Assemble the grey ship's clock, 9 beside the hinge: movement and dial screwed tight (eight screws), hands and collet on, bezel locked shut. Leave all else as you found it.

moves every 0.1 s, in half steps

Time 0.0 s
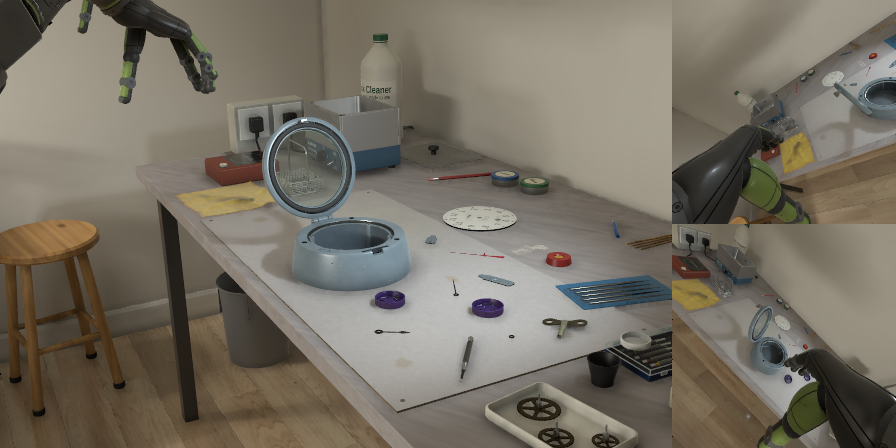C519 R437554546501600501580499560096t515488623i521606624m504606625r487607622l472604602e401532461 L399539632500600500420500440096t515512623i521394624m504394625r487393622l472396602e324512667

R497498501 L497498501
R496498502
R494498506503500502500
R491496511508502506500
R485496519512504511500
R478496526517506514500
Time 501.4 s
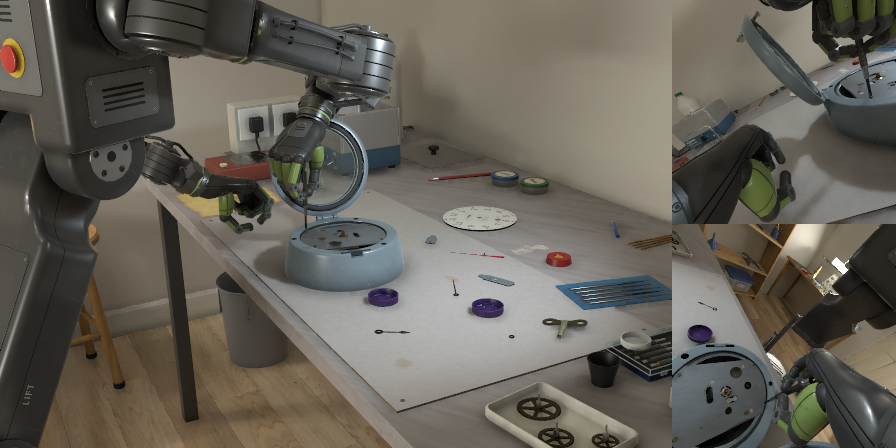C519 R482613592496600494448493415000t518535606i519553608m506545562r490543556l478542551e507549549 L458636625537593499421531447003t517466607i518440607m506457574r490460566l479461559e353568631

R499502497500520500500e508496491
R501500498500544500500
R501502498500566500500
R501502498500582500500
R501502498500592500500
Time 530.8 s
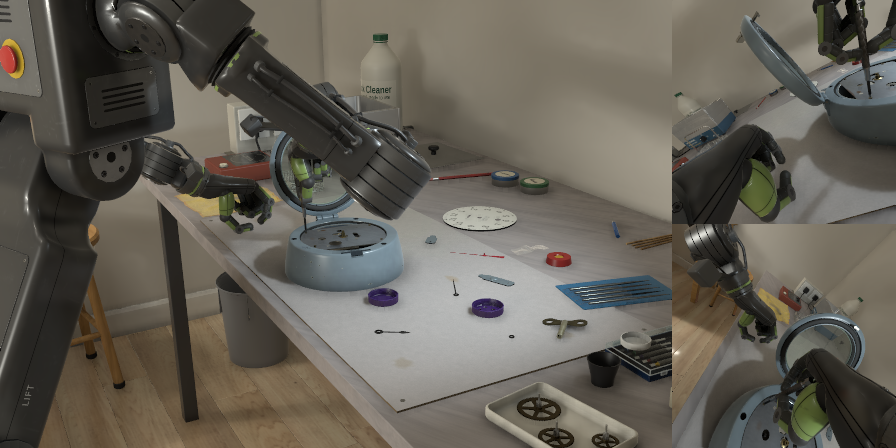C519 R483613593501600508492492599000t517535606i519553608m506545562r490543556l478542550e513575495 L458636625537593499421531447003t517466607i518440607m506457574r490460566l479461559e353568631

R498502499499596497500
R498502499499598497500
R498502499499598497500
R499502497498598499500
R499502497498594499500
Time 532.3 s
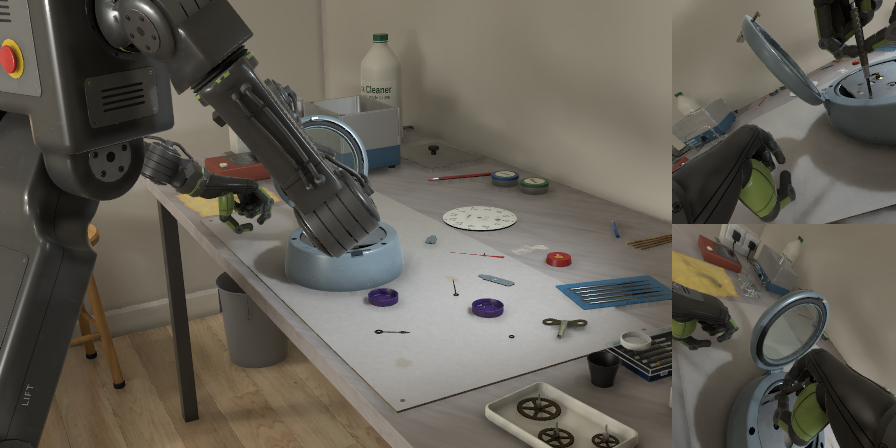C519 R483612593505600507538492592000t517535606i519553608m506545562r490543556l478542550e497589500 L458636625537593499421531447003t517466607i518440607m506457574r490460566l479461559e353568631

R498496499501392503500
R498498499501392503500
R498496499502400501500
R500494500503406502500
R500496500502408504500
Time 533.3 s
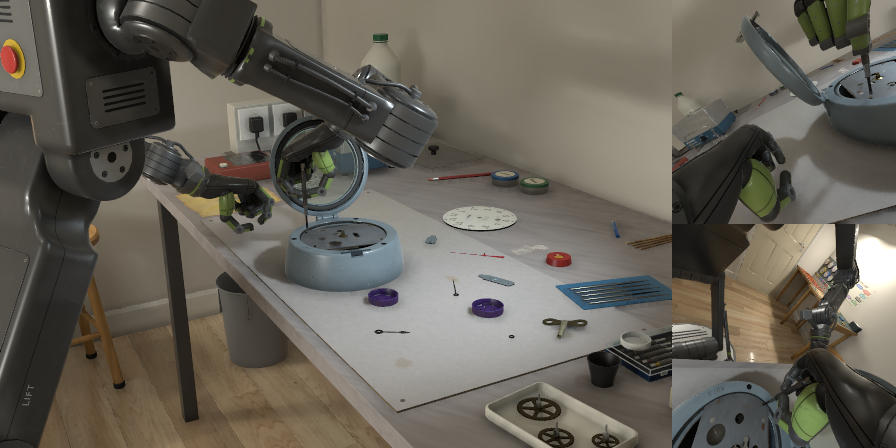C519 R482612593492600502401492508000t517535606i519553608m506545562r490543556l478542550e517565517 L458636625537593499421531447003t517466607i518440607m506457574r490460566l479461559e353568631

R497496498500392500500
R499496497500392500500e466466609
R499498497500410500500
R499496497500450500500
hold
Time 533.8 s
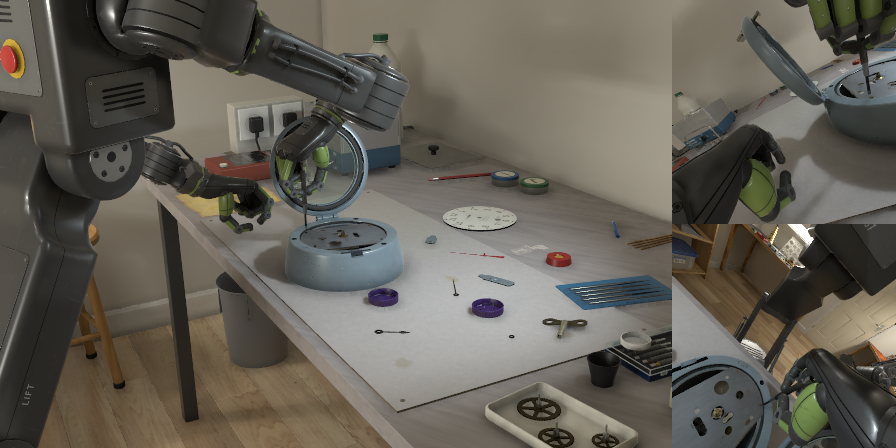C519 R482611592492600496420491440000t517535606i519553608m506545562r490543556l478542550e510558539 L458636625537593499421531447003t517466607i518440607m506457574r490460566l479461559e353568631

hold
R501498498499500497500
hold
hold
hold
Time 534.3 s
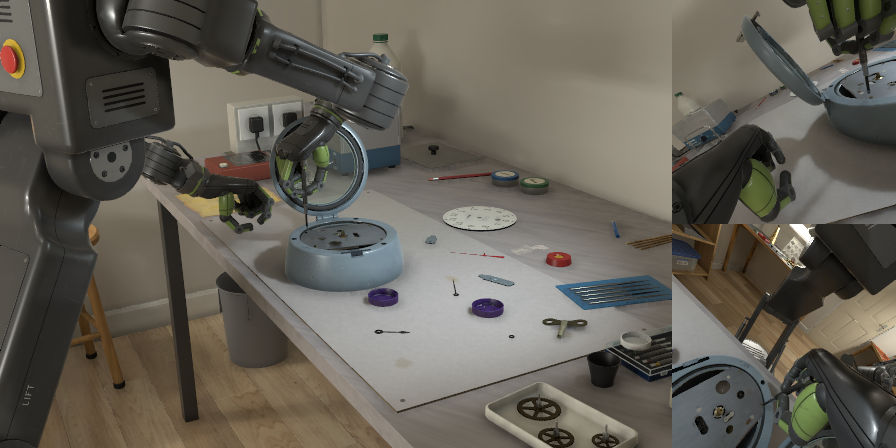C519 R482611593493600495420492440000t517535606i519553608m506545562r490543556l478542550e510558540 L458636625537593499421531447003t517466607i518440607m506457574r490460566l479461559e353568631

hold
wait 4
R498502496
R496506495502498501500
R496504495
R498500496500498500500
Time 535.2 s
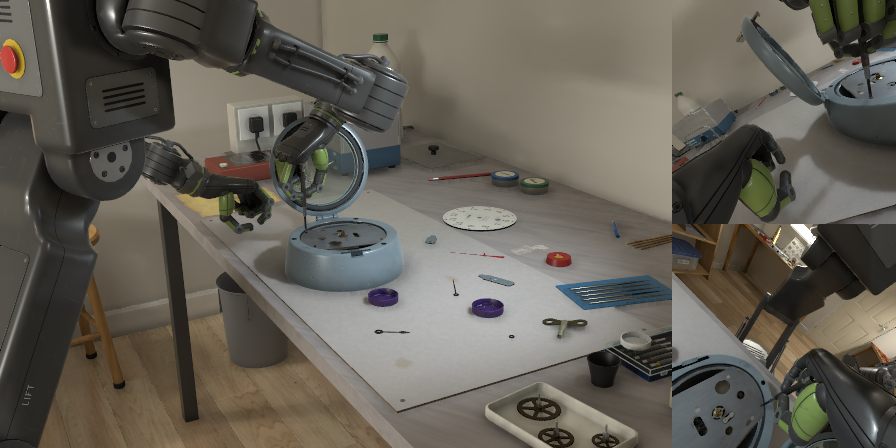C519 R481612592493600496421492439000t517535606i519553608m506545562r490543556l478542550e510559540 L458636625537593499421531447003t517466607i518440607m506457574r490460566l479461559e353568631

hold
hold
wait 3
R501498498
R501500498500502500500
R500502500500510500500
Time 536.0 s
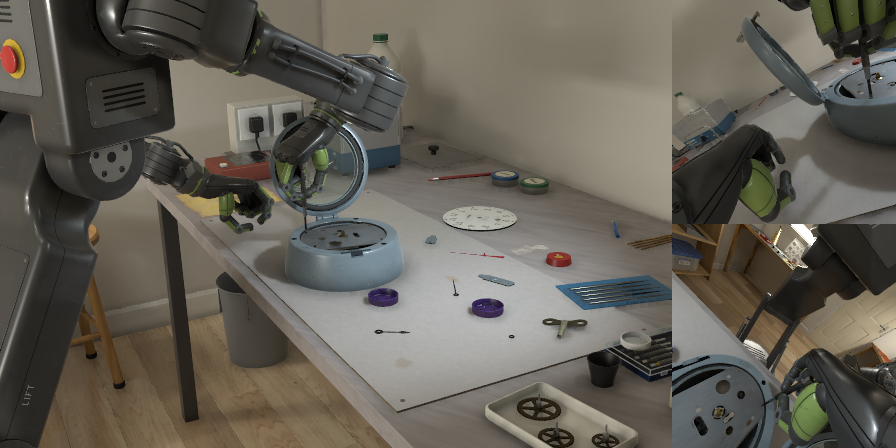C519 R482613592493600495421492439000t517535606i519553608m506545562r490543556l478542550e510559540 L458636625537593499421531447003t517466607i518440607m506457574r490460566l479461559e353568631

R498502499500520500500
R499504497500542500500
R501504498500566500500
R501504498500584500500e532516423
R501504498500592500500
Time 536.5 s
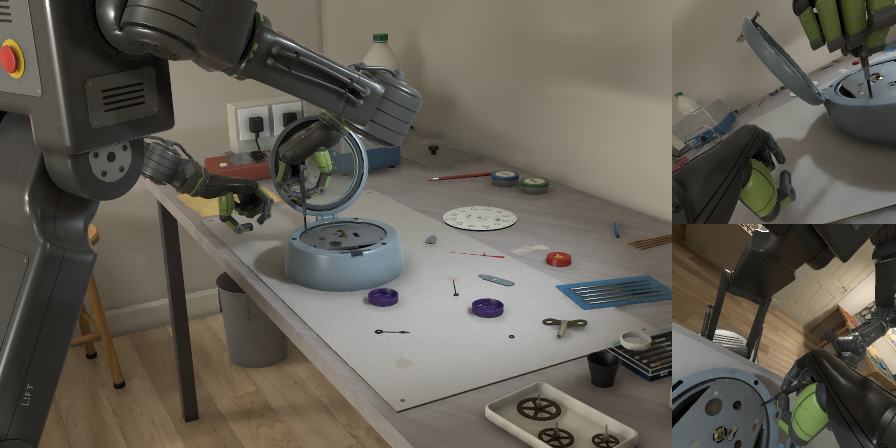C519 R481613593492600499402492482000t517536606i519553608m506545562r490543556l478542550e515562528 L458636625537593499421531447003t517466607i518440607m506457574r490460566l479461559e353568631

R501504498500596500500
R503504499500596500500
R503504499500596500500
R501504498500598500500
R499504497500594500500e491524427
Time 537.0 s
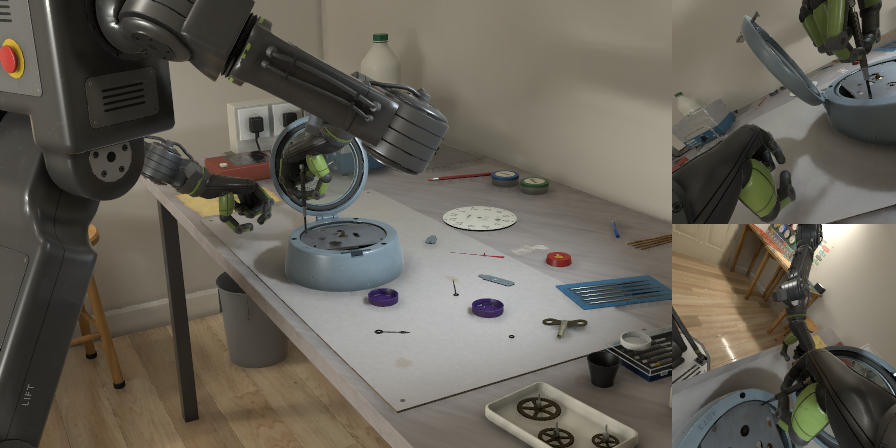C519 R482613594495600505424493565000t517535606i519553608m506545562r490543556l478542550e520565505 L458636625537593499421531447003t517466607i518440607m506457574r490460566l479461559e353568631

R499504497502592501500e467552437
R501504498501592498500
R501504498501594498500e451562472
R499504497500594500500
R501504496500596500500
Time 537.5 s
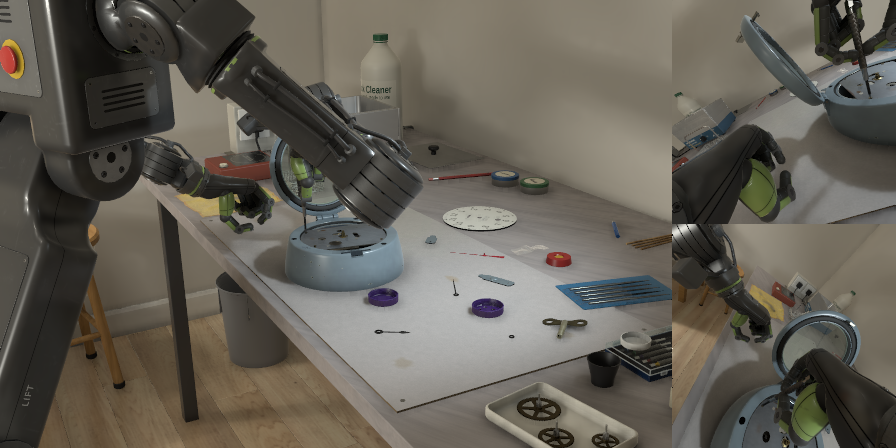C519 R483613594500600508499492600000t516536606i519553608m506545562r490543556l478542550e509579495 L458636624537593499421531447003t517466607i518440607m506457574r490460566l479461559e353568631

R502502497499598497500
R501502496499598497500
R501502496498600499500
R499500494498596499500
R499500494499566497500
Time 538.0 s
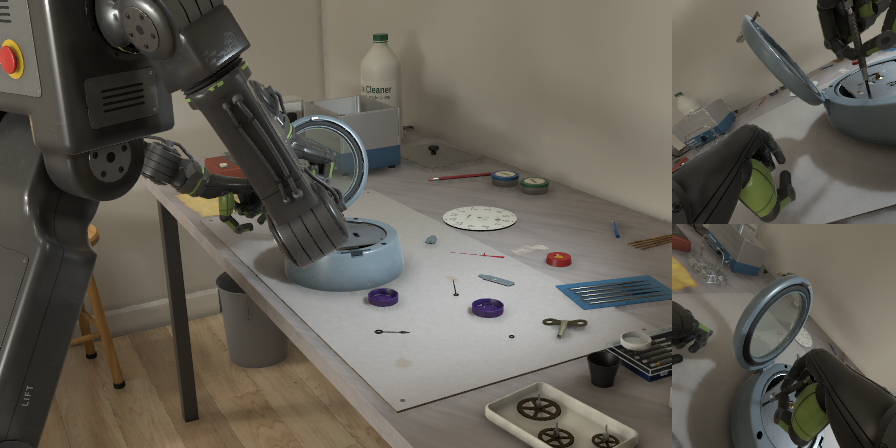C519 R484613593506600505578492562000t516536606i519553608m506545562r490543556l478542550e485595508 L458636625537593499421531447003t517466607i518440607m506457574r490460566l479461559e353568631

R498500496499528497500
hold
R501500496500500500500
hold
R497496498502500497500
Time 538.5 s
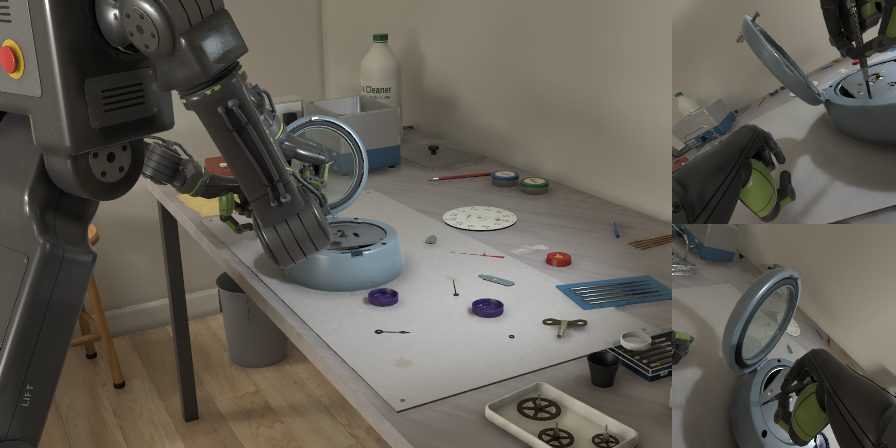C519 R484613593508600504585491553000t516536606i519553608m506545562r490543556l478542550e482596510 L458636625537593499421531447003t517466607i518440607m506457574r490460566l479461559e353568631

R495490497503498492500
R497488498502464494500e539486473
R498492499501420498500e582466439
R501496498500398500500e602446423
R502498497502394501500
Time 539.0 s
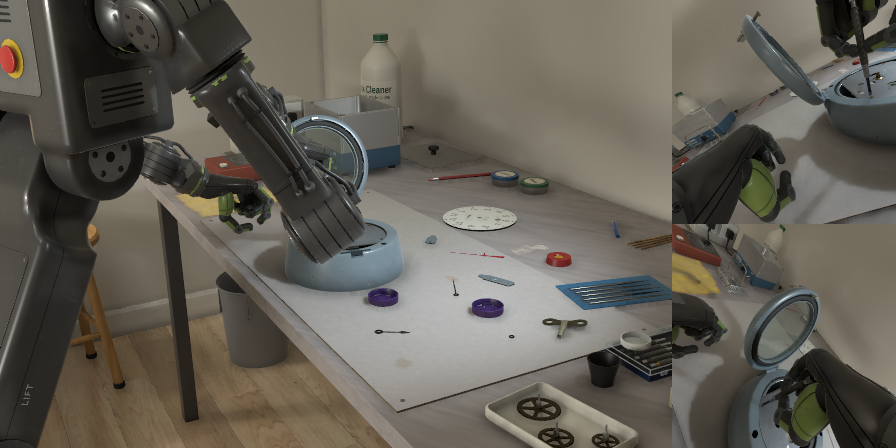C519 R483612593509599508550488586000t516536606i519553608m506545562r490543556l478542550e496590500 L458636625537593499421531447003t517466607i518440607m506457574r490460566l479461559e353568631

R499496497501394503500
R498496499501398503500
R498496499502404504500
R501496498502412504500
R503494499503418502500
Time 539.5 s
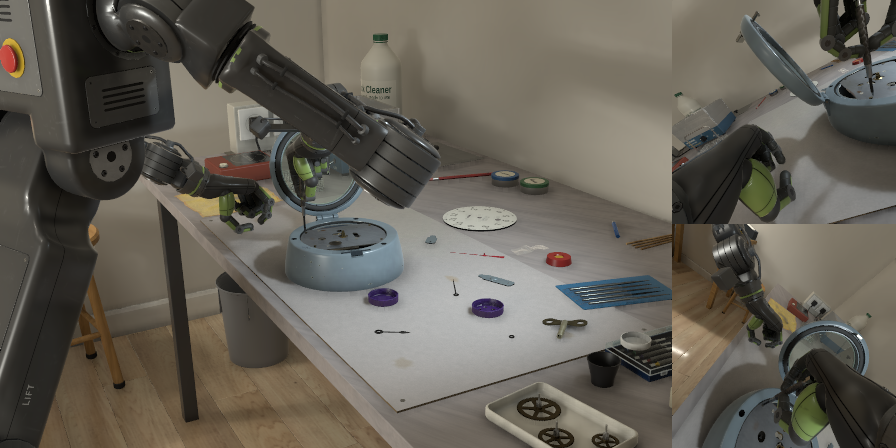C519 R482612593498599511463489592000t516536606i519553608m506545562r490543556l478542550e516570494 L458636625537593499421531447003t517466607i518440607m506457574r490460566l479461559e353568631

R502494501502416501500
R499496502501416503500
R497494501501408503500
R496496499502400501500
R496496499502394501500
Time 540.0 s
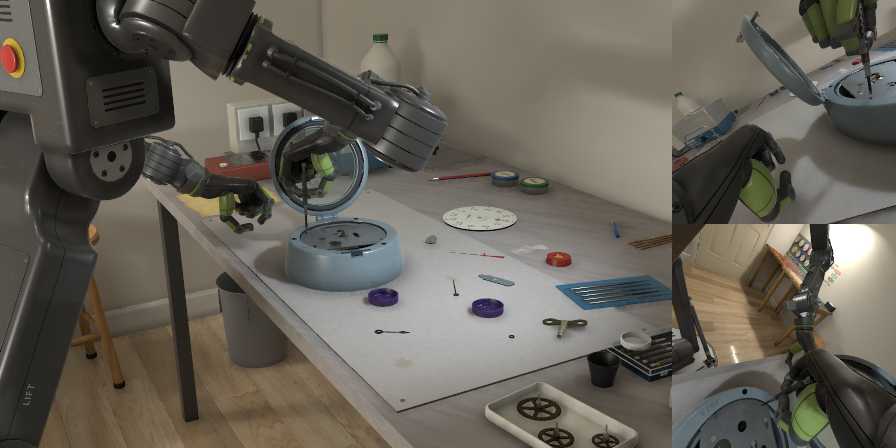C519 R482612593490599506406488533000t516536606i519553608m506545562r490543556l478542550e519564511 L458636625537593499421531447003t517466607i518440607m506457574r490460566l479461559e353568631

R497496498500392500500
R497496498500392500500
R498496496500392500500
R499496497498416499500e467468586
R499496497498458499500
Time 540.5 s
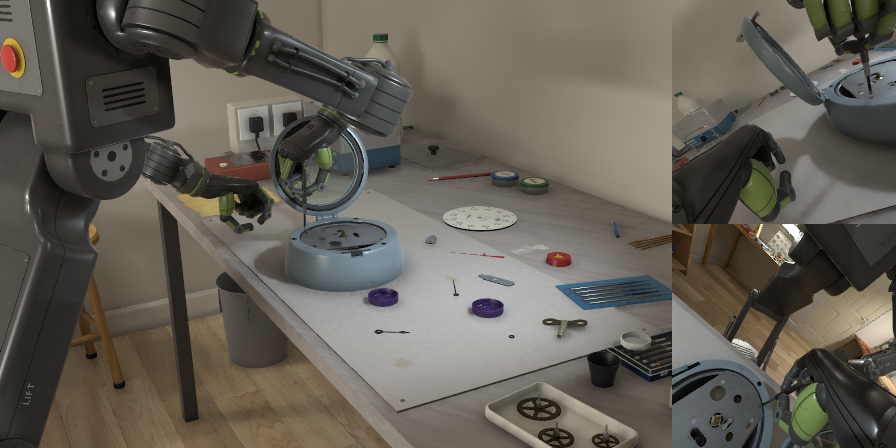C519 R482611592488599495418487444000t516536606i519553608m506545562r490543556l478542550e510559539 L458636625537593499421531447003t517466607i518440607m506457574r490460566l479461559e353568631

hold
hold
hold
Rt503512494
hold
